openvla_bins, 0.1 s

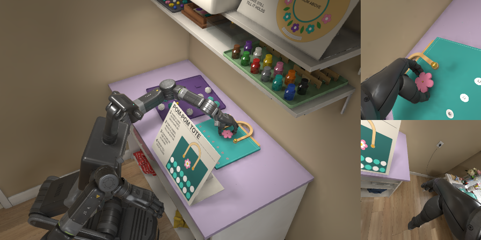R -130 325 1148, 2 73 68, 100 2 -6, 96, tips 15 -12 123, 21 106 124, 4 106 125, -13 107 122, -28 104 102. L 257 71 1708, 4 72 69, -98 15 -10, 58, tips 15 -11 124, 23 -84 125, 6 -84 125, -10 -41 61, -21 -41 55. Base. Camera 2060, -3 -73 -68

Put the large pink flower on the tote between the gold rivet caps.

128 128 128 128 128 128 255 128 128 128 128 128 128 128 128 128 128 128 128 128 128 128 128 130 130 128 128 128 113 128 128 128 128 128 128 128 128 128 128 128 128 128 128 128 128 128 128
